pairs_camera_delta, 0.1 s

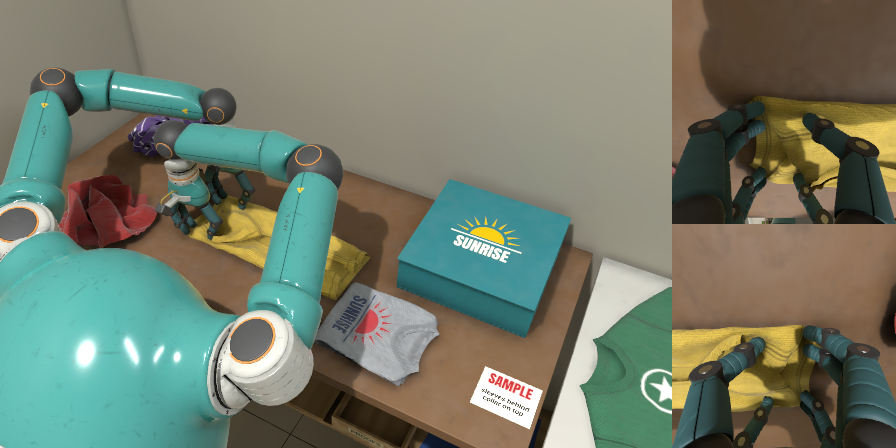R -288 11 1285, 4 71 70, -88 -31 36, 41, tips 0 -30 145, 12 29 147, -12 29 147. L -234 -54 1355, 0 76 65, 88 31 -37, 41, tips 0 30 145, 12 -29 146, -12 -29 146. Base. Camera 897, 0 -74 -68

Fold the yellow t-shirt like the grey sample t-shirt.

R: position x=+1 y=+2 z=+2 rotation rx=-0.1 ry=+0.0 rz=+0.0 grip=-2 thumb thumb_x=+0 thumb_y=+3 thumb_z=+1 index index_x=+0 index_y=-2 index_z=+0 middle middle_x=+0 middle_y=-2 middle_z=+0 | L: position x=-1 y=+3 z=+2 rotation rx=-0.3 ry=-0.2 rz=+0.3 grip=-1 thumb thumb_x=+0 thumb_y=-1 thumb_z=+1 index index_x=+0 index_y=+3 index_z=+0 middle middle_x=+0 middle_y=+2 middle_z=+0 | base forward=+0 left=+0 turn_left=+0.0
